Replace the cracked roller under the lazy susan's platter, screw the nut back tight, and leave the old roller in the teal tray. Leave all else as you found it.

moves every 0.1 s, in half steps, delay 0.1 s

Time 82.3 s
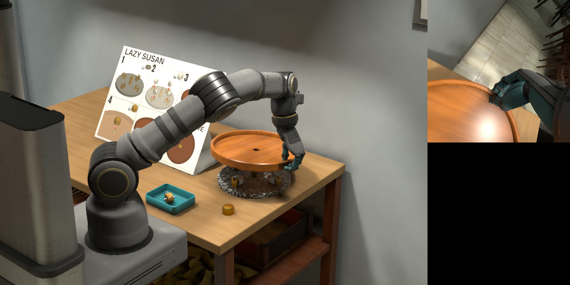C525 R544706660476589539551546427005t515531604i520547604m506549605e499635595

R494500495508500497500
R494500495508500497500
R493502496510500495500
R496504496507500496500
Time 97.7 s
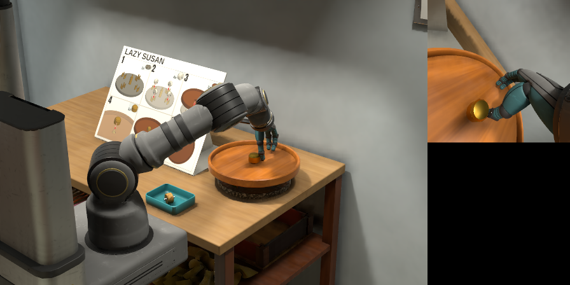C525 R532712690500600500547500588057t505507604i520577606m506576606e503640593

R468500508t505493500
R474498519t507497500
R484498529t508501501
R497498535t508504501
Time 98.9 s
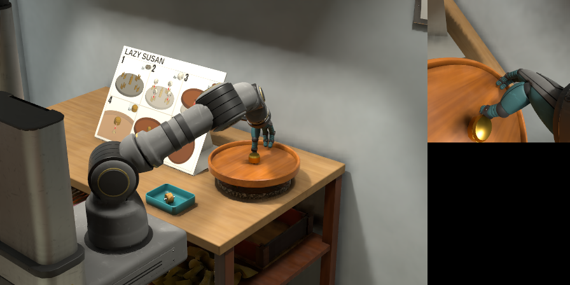C525 R531712695500600500548500588055t519509604i520577606m506576606e503642598

R495504462t491491500
R481502468t495487500
R470502483t499486499
R466500493t503488499
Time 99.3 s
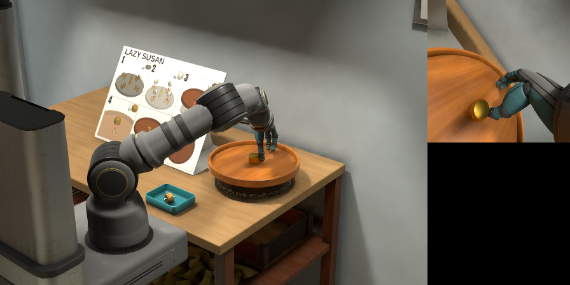C525 R531713689500600500547500588057t505507604i520577606m506576606e503639593

R466500510t507491499
R472498521t509495500
R483500530t509500501
R495500534t509503501
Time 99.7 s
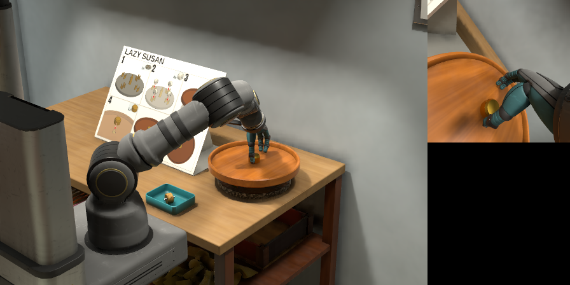C525 R526713690500600500547500588069t507495603i520577606m506576606e501637594

R510500534t507506501
R522500526t503507501
R530500515t499507501
R533500503t497506501
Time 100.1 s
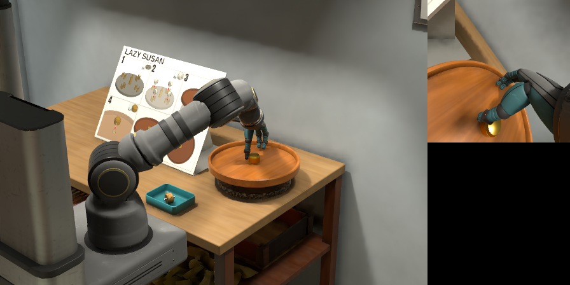C525 R527713695500600500547500588066t518497604i520577606m506576606e502640598

R535500489t494505500
R532500478t491504500
R522502468t489501500
R507502463t488496500
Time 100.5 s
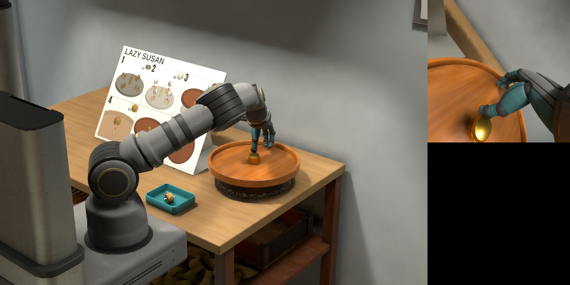C525 R532712695500600500548500588056t521508605i520577606m506576606e503642598

R493502463t490492499
R479502469t494488499
R468502481t499487499
R464502491t503488499
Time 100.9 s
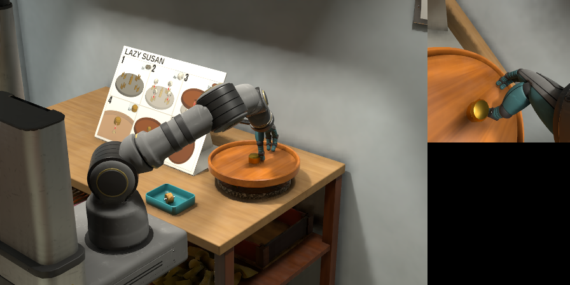C525 R531713689501600500547500588057t505507604i520577606m506576606e503639593

R465500508t507490500
R471498519t509494500
R483498530t510499501
R494498536t509503501
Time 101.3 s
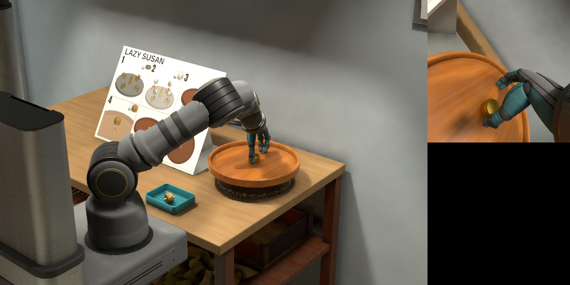C525 R526713690500600500547500588069t506495603i520577606m506576606e501638594

R508500535t507506501
R521500528t503508501
R530502515t500507501
R534500502t497507501
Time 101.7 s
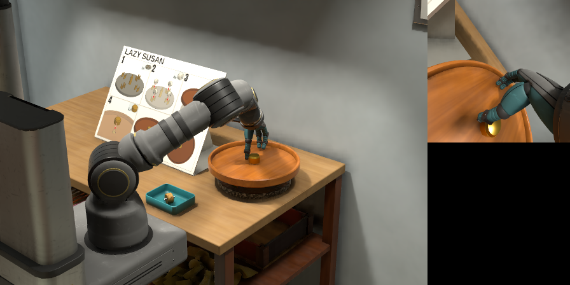C525 R527713695500600500547500588067t518497604i520577606m506576606e502640598

R534500488t494505500
R530500476t491503500
R519502468t490500500
R507502463t489495499
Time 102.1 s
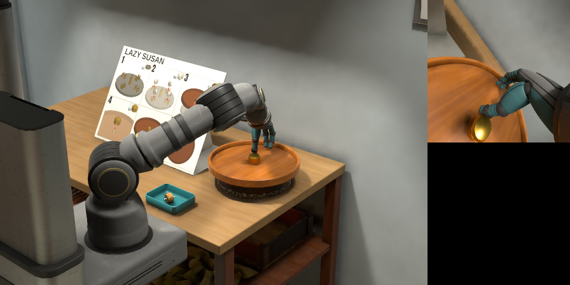C525 R532713695500600500548500588054t519510605i520577606m506576606e503642597

R493502463t491490499
R479502469t494487499
R468500481t499486499
R464502494t503488499
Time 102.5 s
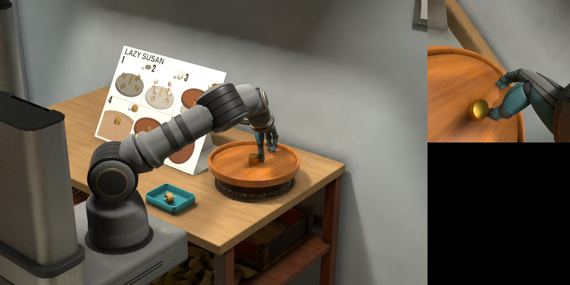C525 R532713690500600500547500588056t506508604i520577606m506576606e503640594

R465500508t506491500
R471500519t507496501
R481498529t508500501
R494498536t508504501
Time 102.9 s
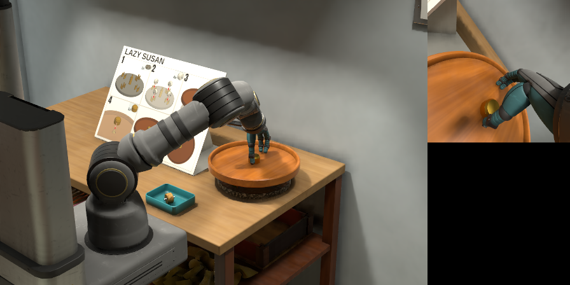C525 R526713690500600500547500588070t507494603i520577606m506576606e501638594

R508500535t507507501
R521500528t503509501
R530502515t499508500
R533500503t497507500
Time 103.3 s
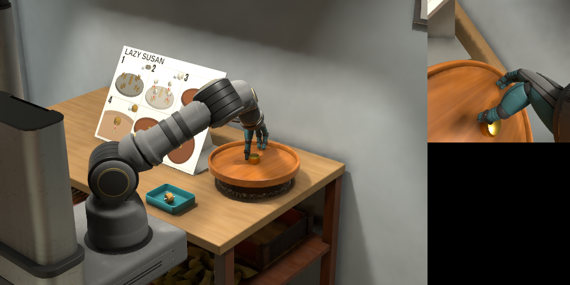C525 R527713695500600500547500588067t518497604i520577606m506576606e502640598

R527500498t494505500
Rt492503500
Rt491500500
Rt491498500
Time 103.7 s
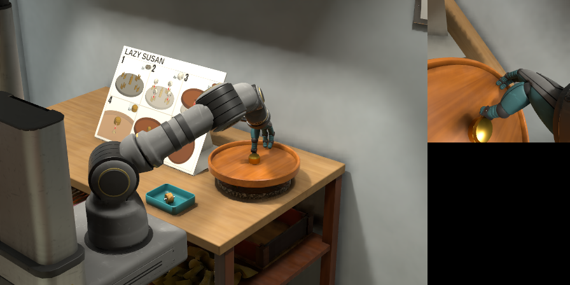C525 R531713696500600500547500588058t518506604i520577606m506576606e503643599

Rt492497500
R503500494t493496500
R510500490t495495500
R519500480t496494500
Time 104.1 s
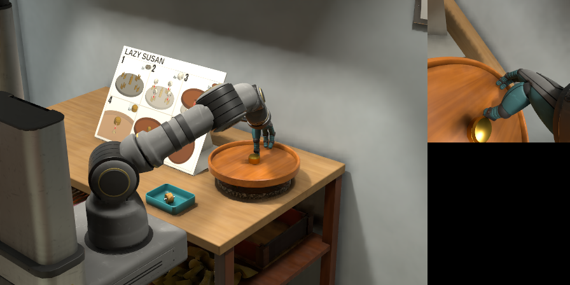C525 R531713696500600500547500588057t512507605i520577606m506576606e503643599

R524500465t497493499
R523500453t499492499
R503498450t501494499
R479498455t504501500i500499500m500498500
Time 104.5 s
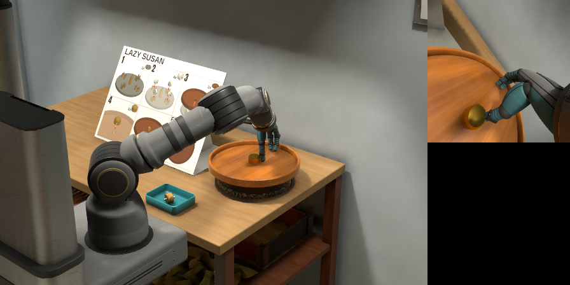C525 R534713691500600500547500588062t508502604i520577606m506576606e504642595

R452500469t504505501i500496500m500495500
R441500481t503508501i500494500
R452502487i500491500m500495500
R471500490i500496500m500495500
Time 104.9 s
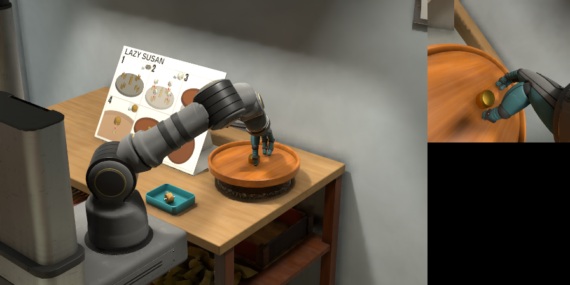C525 R528713685501600500547499588056t512504605i520573606m505573606e501637590

R488500492t500503500i500496500m500495500
hold
R497500497t500503500
hold
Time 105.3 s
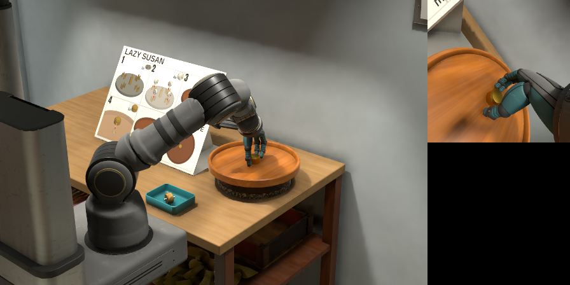C525 R525713684500600500547500588046t512509605i520567606m505567606e500634589

Rt500499500
Rt501506499i500496499m500496499
Rt500500499i500499500m500500499
Rt500506499i500497499m500497499
Rt500499500i500502500m500502500
R501498499500496500500t500502500i500499500m500499500
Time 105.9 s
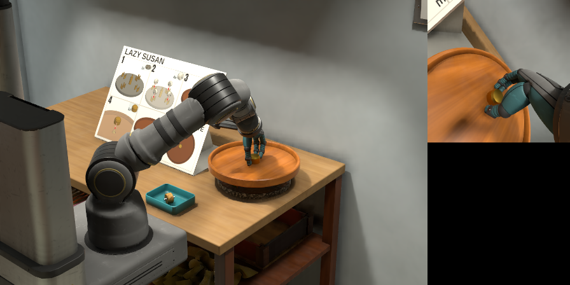C525 R524713684500600500547500588039t513513604i520565605m505565605e500634589

R500500500499474501500
R500500500500450500500i500499500
R501500499501450501500
hold
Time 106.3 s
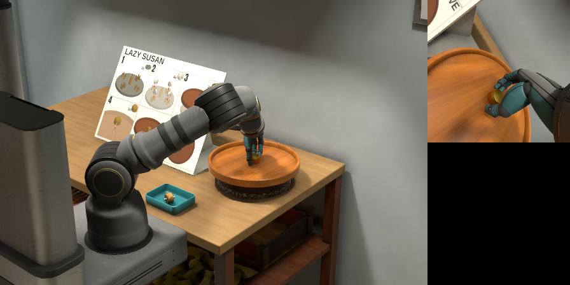C525 R524713684500600500527500596038t513514604i520564605m505564605e505641585

hold
Rt500502500i500498500m500498500
Rt500504500i500496500m500496500
Rm500496500
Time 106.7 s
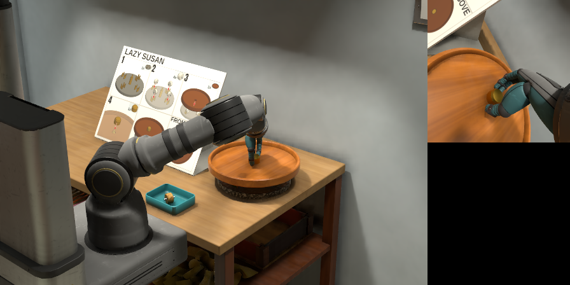C525 R524713683500600500523500597036t513515604i520564605m505563605e506643584

Rt500504500i500496500m500496500
Rt500504500i500496500m500496500
Ri500496500m500501500
Rt500503500i500496500m500501500
Rt500509498i500496499m500495498
Rt501519495i499492498m500490497
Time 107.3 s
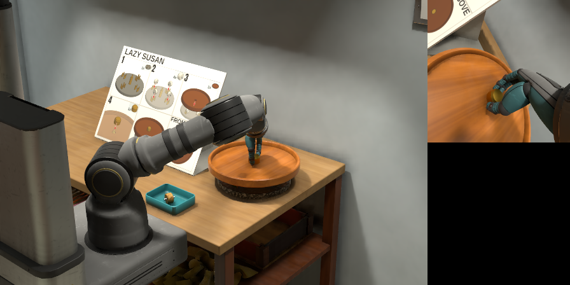C525 R524713683500600500523500597026t513520604i520558605m505560605e506643584

Rt501514496i499494498m500492498
Rt501515496i499493498m500492498
R500498500500502500500t502518494i499491497m499491497
R500500500499504499500t502520494m499490497
R500500500499508499500t502521493i499489497m499489496
R500498500500514500500m500489497
R500498500500526500500
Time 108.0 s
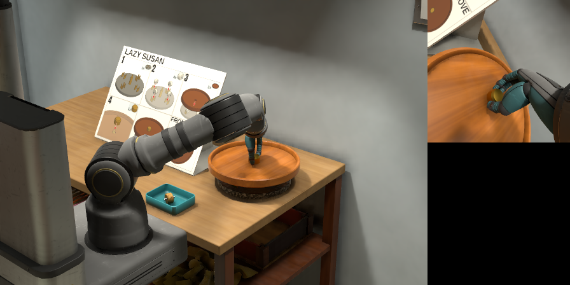C525 R524713683500600500526500597024t513521604i520557605m505559605e505641585

R500500500500540500500
R500500500500552500500
R500500500500558500500t503522493i498489497m500488496
R500498500500560500500t503525491i497487496m500487495
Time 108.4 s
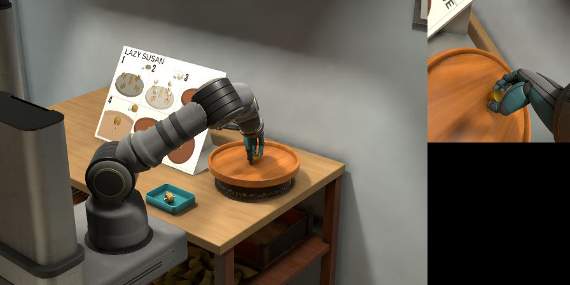C525 R524713683500600500544500590024t512522604i521557605m505559605e500634589

R500498500500558500500t504528489i497485496m500485494
R500498500500542500500t504529488i497485495
hold
R500500500500508500500
